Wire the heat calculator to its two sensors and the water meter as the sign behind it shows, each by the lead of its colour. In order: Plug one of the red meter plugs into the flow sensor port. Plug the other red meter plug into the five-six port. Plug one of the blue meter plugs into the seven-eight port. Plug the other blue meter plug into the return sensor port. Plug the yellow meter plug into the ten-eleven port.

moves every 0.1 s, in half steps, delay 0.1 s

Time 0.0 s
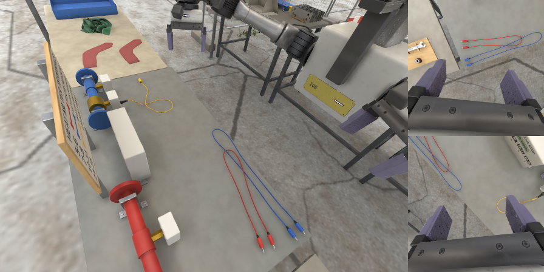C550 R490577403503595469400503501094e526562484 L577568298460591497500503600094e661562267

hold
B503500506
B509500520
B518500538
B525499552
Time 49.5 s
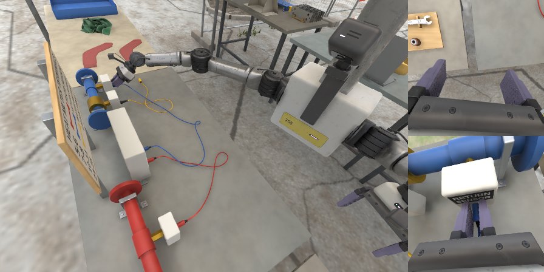C550 R391660464430559460450500587013e505629484 L593608275462591487475503597094e682602266

R501500498500500500510
R501500498500500500506
hold
R502500501
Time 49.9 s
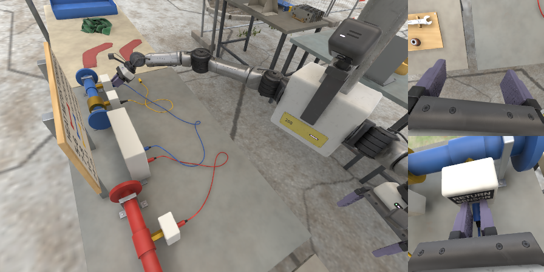C550 R391660464430559460451500587020e505629484 L593608275462591487475503597094e682602266

R502498501500500500506
R506492505
R515482510
R532466521500502500500
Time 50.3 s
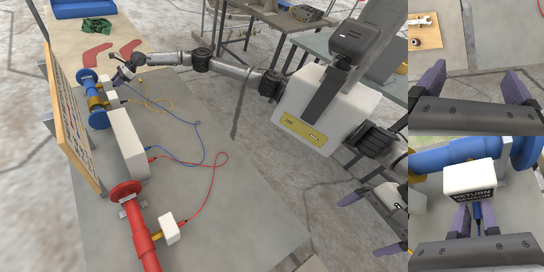C550 R392659465430559460451500587026e506629486 L593608275462591487475503597094e682602266

R545454530500508500500
R548464533500524500500
R542482530500538500500
R538494526500548500500e538512545
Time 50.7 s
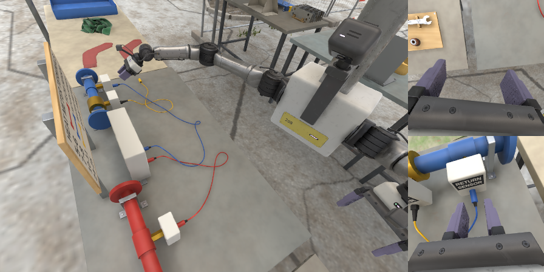C550 R401651471425559469462500592029e515627499 L593608276462591487475503597094e682602266

R531502526500554500500e527512530
R526508525500558500500e516508516
R524512525499560502500e506502505
R525518523499562502500e497500497
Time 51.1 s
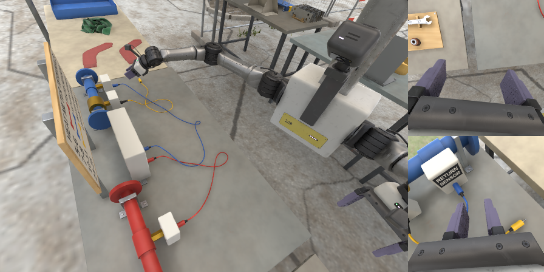C550 R408652476419559502502500600029e521629506 L593608275462591487475503597094e682603266

R526520522500562500500e489498488
R525520521500560500500
R525522521500560500500
R526522519500560500500
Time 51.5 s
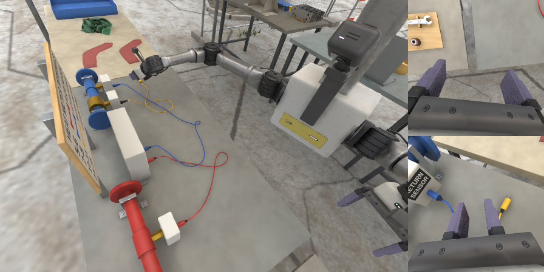C550 R414656481428559537546500589029e520629504 L593608275462591487475503597094e682603266

R529520519500560500500
R526520516501554498500
R523518514501546498500e476494470 Le500500500
R518512510500536500500
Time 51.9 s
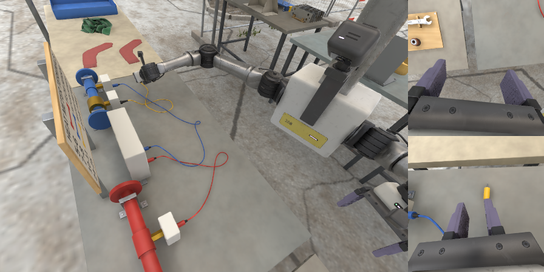C550 R420661485450559563578500562029e514629498 L593608275462591487475503597094e682603266

R510504506500524500500
R507506504498512499500
hold
hold
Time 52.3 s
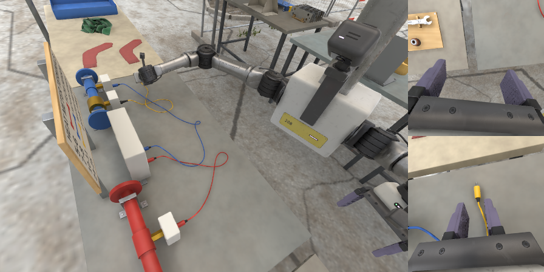C550 R422662486460559570587500550029e511628494 L593608275462591487475503597094e682603266

hold
R494504508
R489510517
R483518530
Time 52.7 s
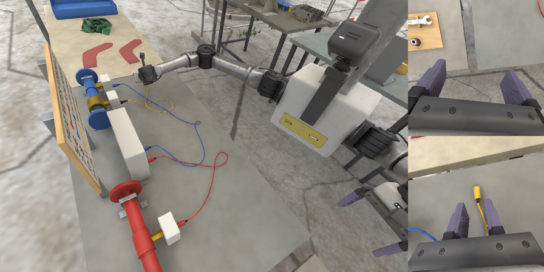C550 R421663487460559570587500550029e511628494 L593608275462591487475503597094e682603266

R478524539
R478526539
R482524531
R485522524
